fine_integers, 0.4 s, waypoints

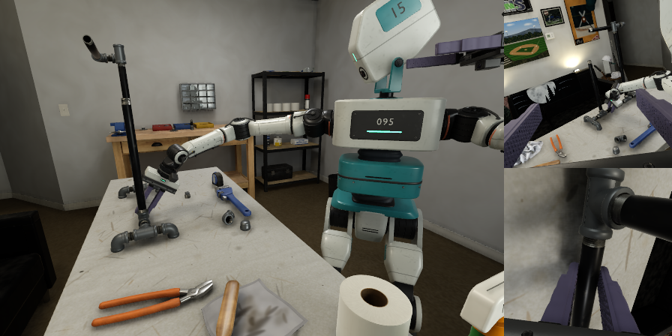R 446 -802 30, 36 -45 -82, 63 -53 57, 26. L 269 63 521, 28 -96 -7, -96 -28 -9, 128. Camera 1054 -62 424, -88 -40 -26, -41 91 -2
44580,-80222,3008,23227,10264,2018,2608,26899,6295,52076,14427,-11840,14387,12800

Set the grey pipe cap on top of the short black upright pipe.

40812,-77847,3112,22691,11489,2338,35,26737,6404,52112,14410,-11841,14407,12800
